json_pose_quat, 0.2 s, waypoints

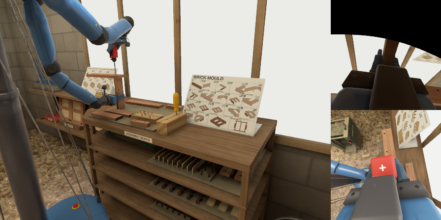R 480 311 422, -32 62 -71, 88 47 1, 46. L 514 315 106, 90 44 -1, -44 90 0, 22. Base. Camera 32 -1132 455, 48 82 -30, 86 -51 -3
{"right": {"position": [0.480, 0.311, 0.422], "rotation": [0.322, -0.477, -0.793, -0.198], "gripper": 0.046}, "left": {"position": [0.514, 0.315, 0.106], "rotation": [0.687, -0.160, 0.691, 0.157], "gripper": 0.022}, "base": [0.000, 0.000, 0.000]}

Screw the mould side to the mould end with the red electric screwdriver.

{"right": {"position": [0.480, 0.311, 0.411], "rotation": [0.321, -0.481, -0.792, -0.197], "gripper": 0.037}, "left": {"position": [0.515, 0.315, 0.106], "rotation": [0.686, -0.159, 0.691, 0.163], "gripper": 0.000}}
